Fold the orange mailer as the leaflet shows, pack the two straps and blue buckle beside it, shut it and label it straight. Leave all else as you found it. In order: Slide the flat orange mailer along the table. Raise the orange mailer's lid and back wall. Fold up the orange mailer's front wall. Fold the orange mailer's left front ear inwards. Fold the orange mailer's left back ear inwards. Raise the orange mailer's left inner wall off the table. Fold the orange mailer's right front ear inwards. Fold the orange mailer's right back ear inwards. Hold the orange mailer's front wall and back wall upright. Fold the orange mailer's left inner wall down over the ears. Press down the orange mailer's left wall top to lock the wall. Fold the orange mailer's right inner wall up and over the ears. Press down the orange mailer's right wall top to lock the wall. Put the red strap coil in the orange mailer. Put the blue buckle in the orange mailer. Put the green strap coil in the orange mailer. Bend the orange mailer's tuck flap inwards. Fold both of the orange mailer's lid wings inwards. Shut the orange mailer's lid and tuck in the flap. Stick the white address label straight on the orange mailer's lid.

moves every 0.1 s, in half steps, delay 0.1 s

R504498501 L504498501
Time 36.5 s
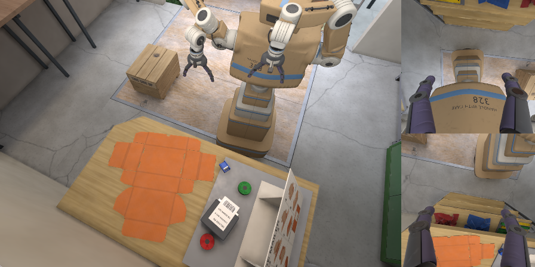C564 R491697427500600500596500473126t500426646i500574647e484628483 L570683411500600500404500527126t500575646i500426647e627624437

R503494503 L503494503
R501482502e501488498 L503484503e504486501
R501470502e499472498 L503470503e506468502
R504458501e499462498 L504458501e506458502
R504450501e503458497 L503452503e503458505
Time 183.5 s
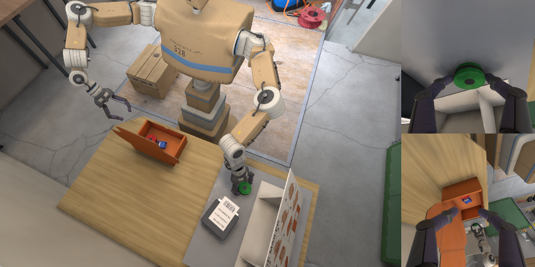C564 R403701377552582476565480573037t500473646i500527646e371629452 L542737296526591469577500564056t500538646i500466647e556648353

Lt500499500i500502500
Lt500495499i500508499
Lt500491498i500515497
Lt500488498i500518496
hold
Lt500488498i500518496
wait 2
L501488504
L501478504
L498460506
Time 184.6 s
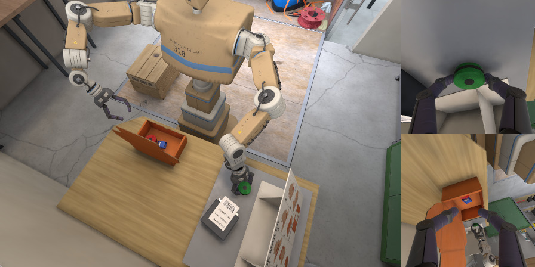C564 R403701377552582476565480573037t500473646i500527646e371629452 L542735296526591469577500564054t500538646i500467647e557646353

L495442509
L487430515502506501500
L480428521506512500500
L463444529513528497500e481462507
L446464537520546495500e471470507
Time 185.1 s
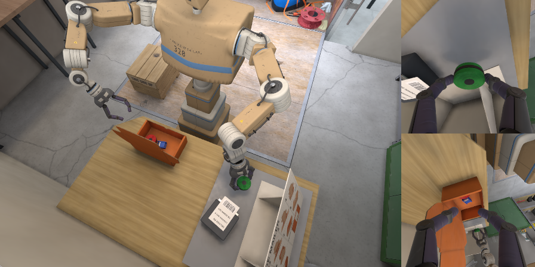C564 R403701377552582476565480573037t500473646i500527646e371629452 L535719302522593471587495550054t500538646i500467647e558636354

L432478543524560496500e470480504
L425488546525568499500e470486504
L424494549525572501500e468490504
L426494548522572502500e470492504
L422492549521576506500e470492504
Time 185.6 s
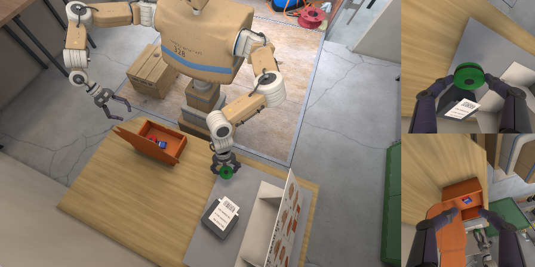C564 R403701377552582476565480573037t500473646i500527646e371629452 L516717313508598482599490491054t500538646i500467647e551631356

L425492548519574507500
L425492548514574508500
L425494546511574511500
L425494548509574513500
L425494548506576514500
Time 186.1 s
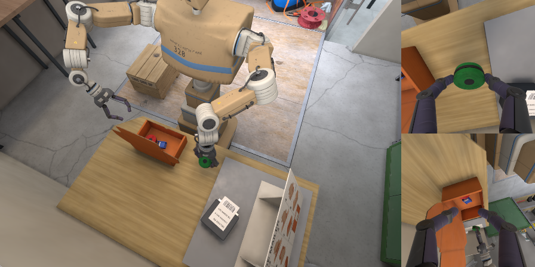C564 R403701377552582476565480573037t500473646i500527646e371629452 L493716325491599495569502427054t500538646i500467647e545630357

L425492548503576518500
L425492548503574519500
L425494548500574521500e471500507
L425494546497574524500e469502506
L425494548493574525500e471504507
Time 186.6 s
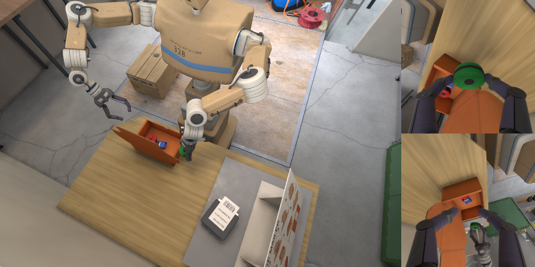C564 R403701377552582476565480573037t500473646i500527646e371629452 L471714338474596509502510401054t500538646i500467647e537629358

L429498545492566527500
L442514538494554523500
L457530528493538517500
L475550516495520511500
L487564509498508506500
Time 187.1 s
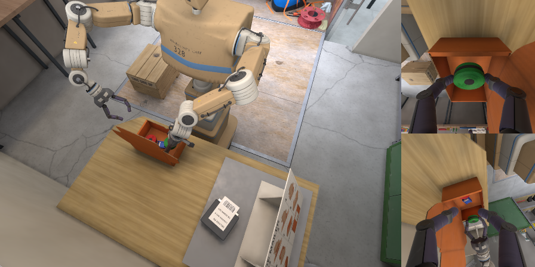C564 R402701377552582476565480573037t500473646i500527646e371629452 L456721347464592517458500409054t500538646i500467647e530635359

L496568505
L499562502
L501550502
L503536503
L504522501
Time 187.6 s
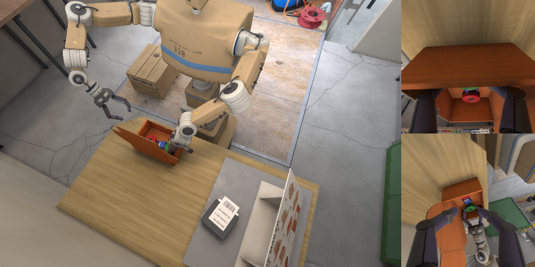C564 R402701377552582476565480573037t500473646i500527646e371629452 L455738347463591518457500410054t500538646i500467647e527646358

L504510501
L503502503
hold
hold
R502494499501510496500 Lt500494499i500509498
R504490495507524490500 Lt500499500i500500501
